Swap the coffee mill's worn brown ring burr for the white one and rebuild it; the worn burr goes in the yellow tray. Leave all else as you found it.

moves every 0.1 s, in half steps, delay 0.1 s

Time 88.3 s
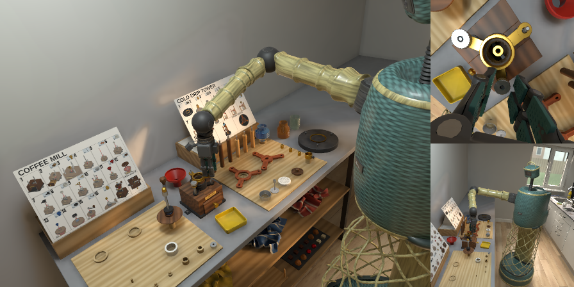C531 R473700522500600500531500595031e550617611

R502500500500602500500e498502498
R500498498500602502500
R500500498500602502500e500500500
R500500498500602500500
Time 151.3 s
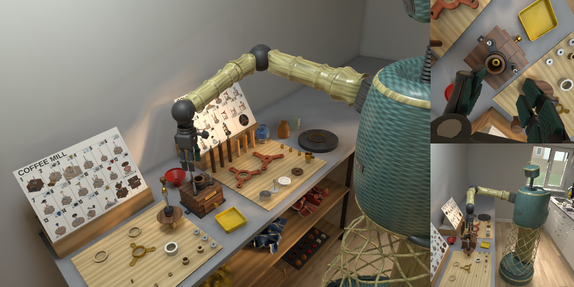C531 R458685516499600500471499404061e541611602

R507538507
R502518500
hold
hold
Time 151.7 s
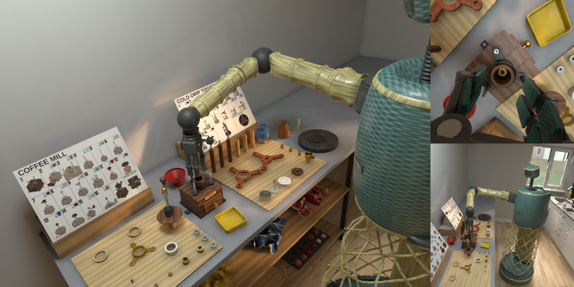C531 R460694519500600500471500404061e543615605

R500500500
R500502500500500500497
R502516500
R502532498
R500546498
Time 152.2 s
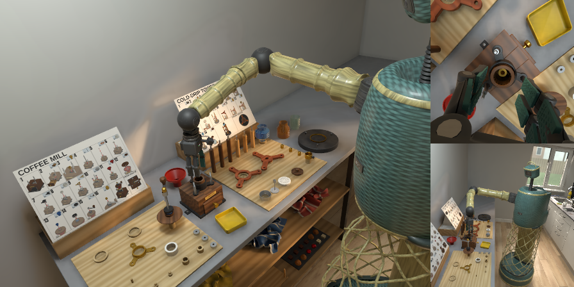C531 R460695520500600500470500404058e542615605

R500548500e494522497
R502540500e496522498
R502526500e500514502
R502512500
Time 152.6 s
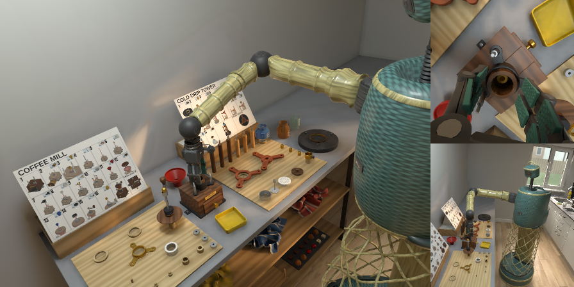C531 R460705519500600500470500404058e541619604

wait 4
R500498498
hold
R500498498
hold
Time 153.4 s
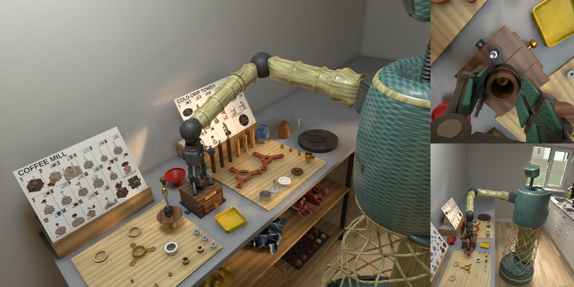C531 R460706519500600500470500404058e541620604

hold
R500500498500502500485
hold
hold
hold
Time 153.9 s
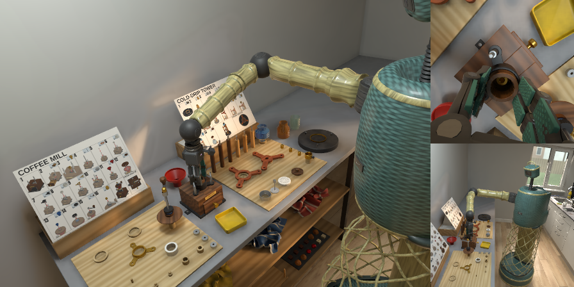C531 R460706519500600500470500405048e541619604

R502490500
R502474500
R502456498500502502500
R502440496500508500500e506480503
R516438480500518500500e506478503
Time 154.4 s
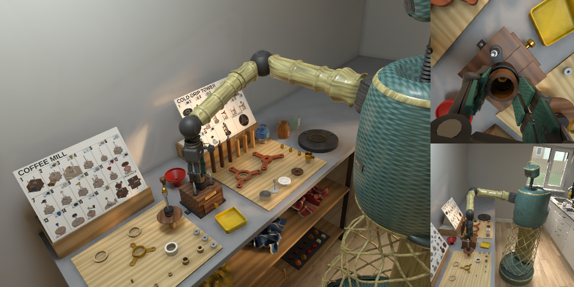C531 R460702519500600500469500405048e542617604

R541448453502526500500e497478494
R563466431502528500500e491482489
R572484418500528500500
R577498413498528498500
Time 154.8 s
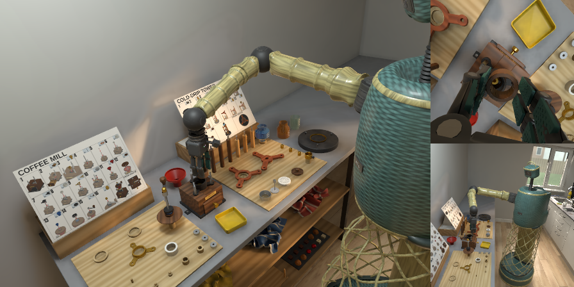C531 R468691511499600501454500411048e542613604

R577506413500528498500e475494476
R572520420500528498500e471502471
R563544427498532500500e469516469
R546574445498534500500e469534471
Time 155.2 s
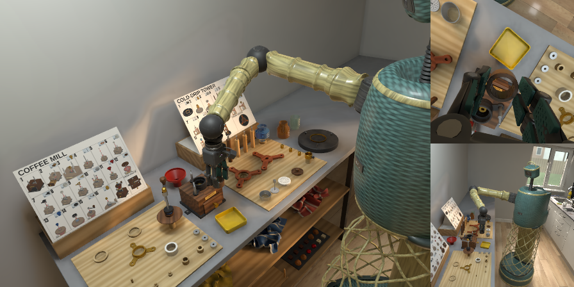C531 R484692493500600501436500423048e537611599

R525598471500532500500e473546477
R509606491498528500500e485552490
R502600498498524500500e489550493
R502580500498518500500e491538491
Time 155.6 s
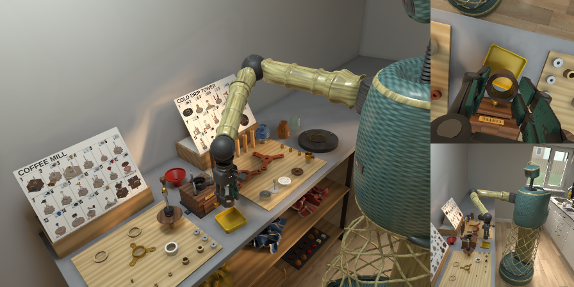C531 R491711485500600501420500441048e531620594

R500556500500512500500e496532496
R500530500500508500500e498516498
Re500508502
R500500500
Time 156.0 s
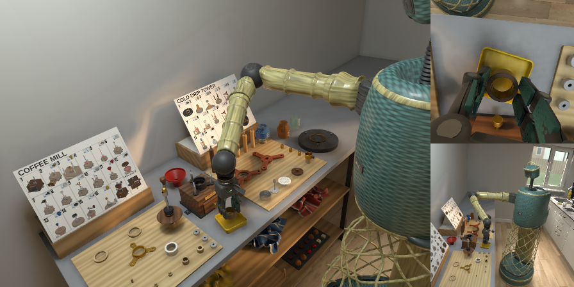C531 R491724485500600500414500449048e530627592

hold
hold
hold
R500510500
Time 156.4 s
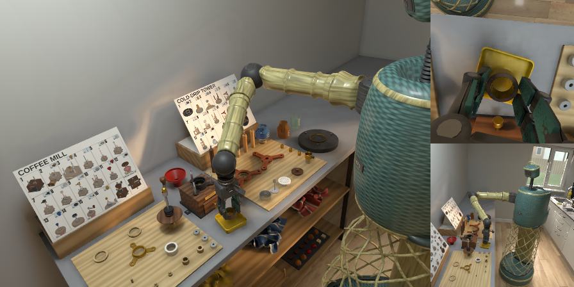C531 R491725485500600500414500449048e530627592

R500524500
R500532500
R500532500500500502500
R500526500
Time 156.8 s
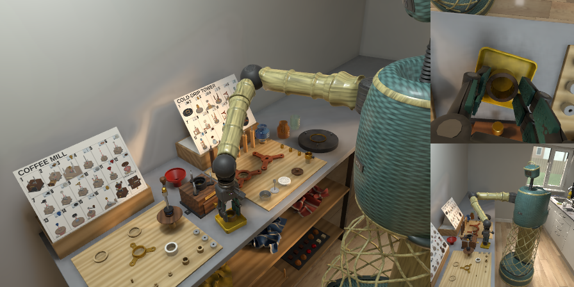C531 R491729486501600500414501449048e529629592

R502518498
R502508498
R500502500
hold
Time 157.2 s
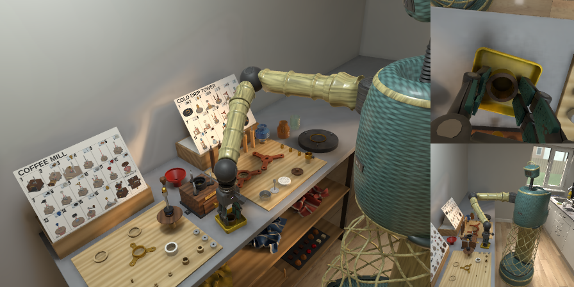C531 R491733485500600500414500450048e528630591

hold
hold
hold
R500502498500500500510
R500502498500500500508
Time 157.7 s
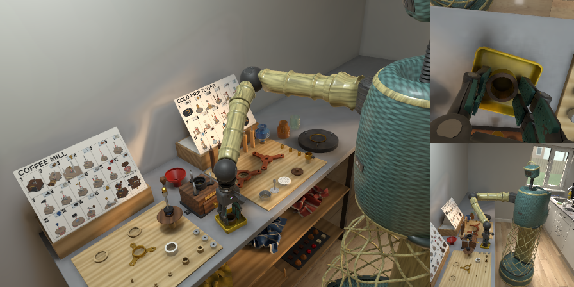C531 R491733486500600500414500450048e528630591

hold
hold
R502490500e502502502
R502474500e503494510
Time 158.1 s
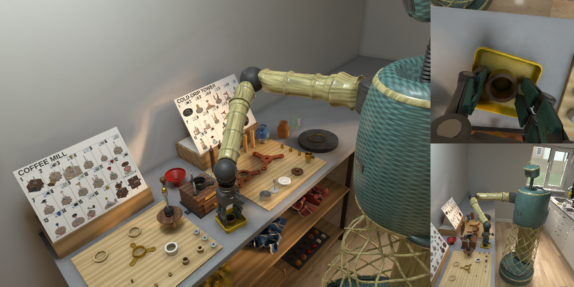C531 R491733485500600500414500450056e528630591

R500450500500502500500e507478509
R496426496500508500500
R480420486500512500500e498464496
R457428472500516500500e481472474
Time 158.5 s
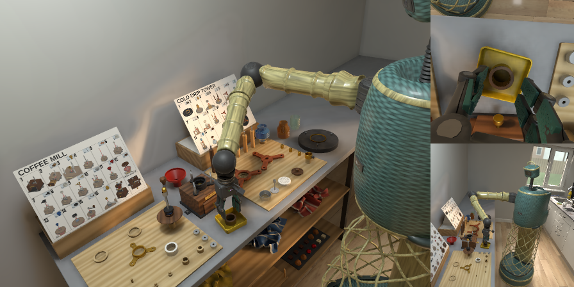C531 R490721485499600500412499453056e530626592

R429450457500518498500e465478455
R412476447500518498500e453492437
R405494442500516500500e450502429
R403500442500516502500e449504421
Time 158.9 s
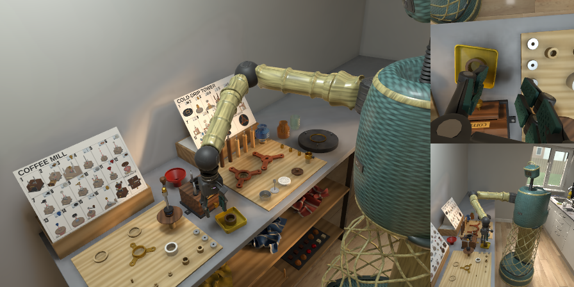C531 R474713476500600500407500464056e523621584

R403498442500516502500e454508422
R403498442500516502500e455514418
R403500442500516502500e459510416
R403502442500514502500e463512415
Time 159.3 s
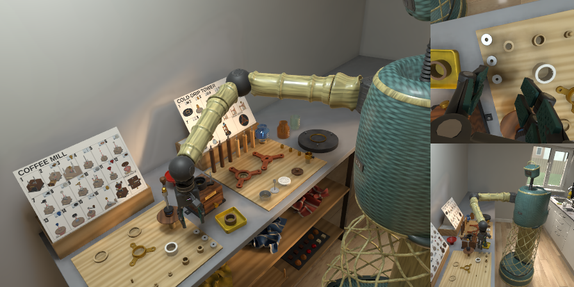C531 R453712464501600500403501476056e513623567

R412508447500514502500e467516417
R425520456500516504500e474520428
R448534469500514504500
R472534485
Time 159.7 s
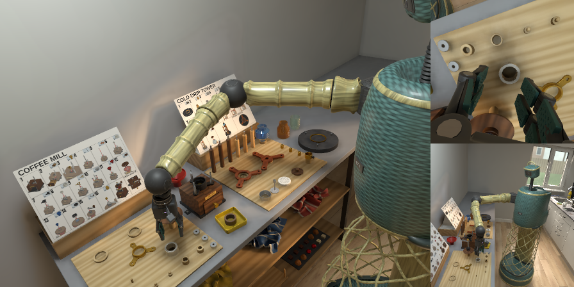C531 R436716453501600500401501487056e505627548

R492526497500504502500
hold
hold
hold
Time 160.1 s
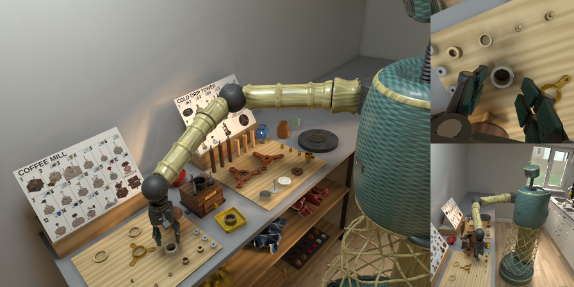C531 R434720452500600500401500490056e504630544

hold
hold
R502502500
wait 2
R500500500
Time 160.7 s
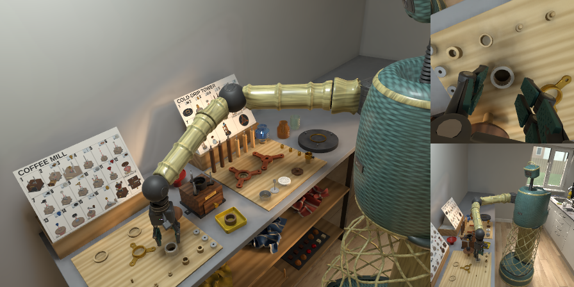C531 R434720452500600500401500490056e504630544

hold
R500502500500500500504
R500516502
R500534502e502522502
R498546502e502528498
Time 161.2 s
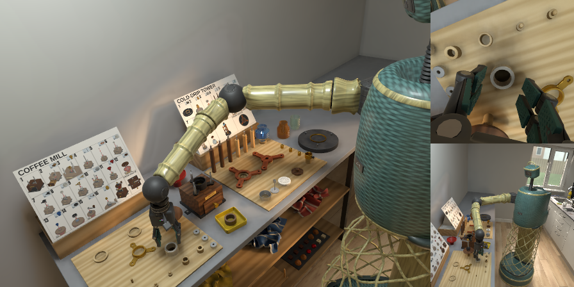C531 R434722452500600500401500490060e504630544

R498548500e499528492
R500538500e502520498
R502530500
R498510500
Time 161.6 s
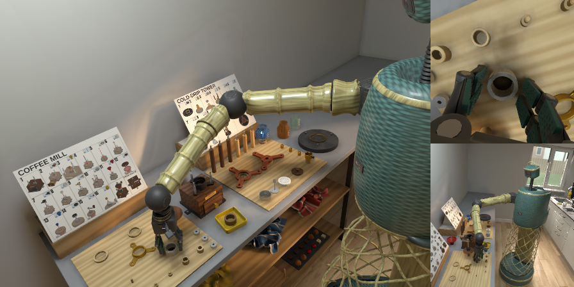C531 R434732452500600500401500490060e504636543

hold
hold
R502500500498500500483
hold
R500500500500500500500
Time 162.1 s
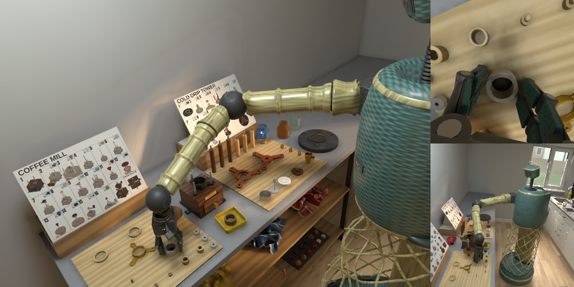C531 R434733452500600500401500490057e504637543

hold
R500496498
R500482500500500500495
R500460500
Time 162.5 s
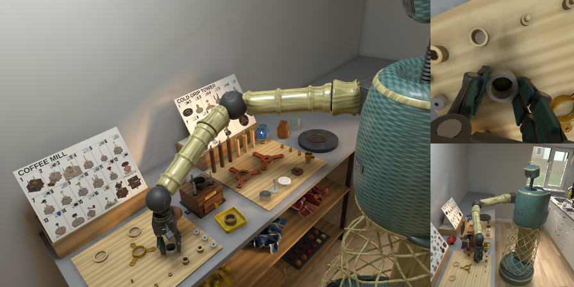C531 R434733452500600500401500490048e504637543

R502428500e501464512
R502402498500498500500
R502388500e503442514
R500380500500496500500e506444515
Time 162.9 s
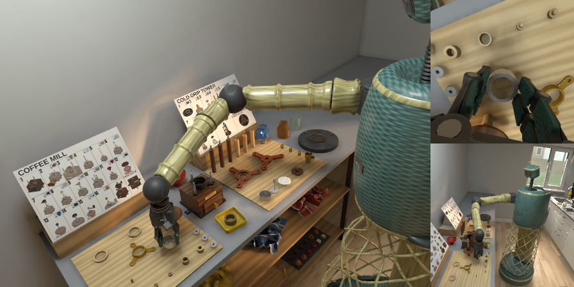C531 R434719452500600500401500489047e504629545

R500380500e505440510
R502380504e507442511
R510386517502496498500e512444521
R516400540e520446540
